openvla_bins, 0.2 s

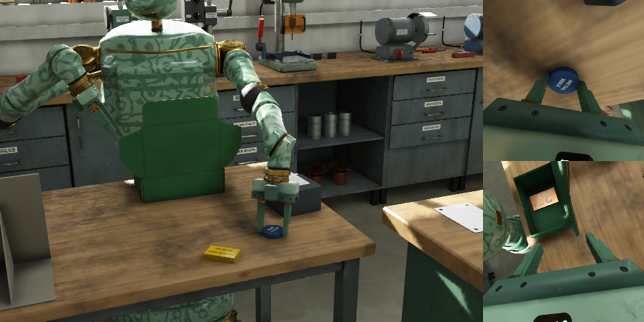R -364 -100 1601, 51 78 36, 21 30 -93, 82. L 80 170 1456, -6 99 8, 94 8 -32, 54. Base. Camera 644, -2 -95 -32

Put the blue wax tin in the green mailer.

128 128 128 128 128 128 189 128 128 128 128 128 128 103 128 128 128
